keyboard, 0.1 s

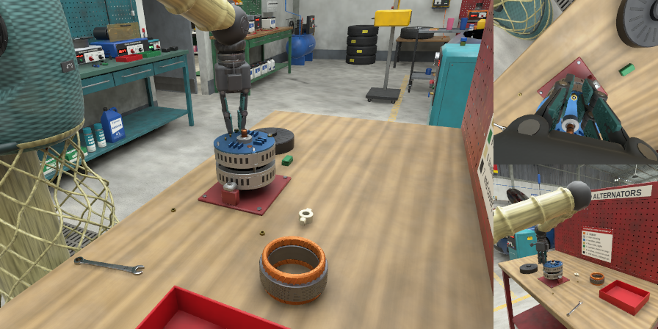R -40 273 828, 0 100 0, 99 0 15, 17. Camera 424, -2 42 91, 100 4 0

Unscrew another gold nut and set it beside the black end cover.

> d2 s1 e11
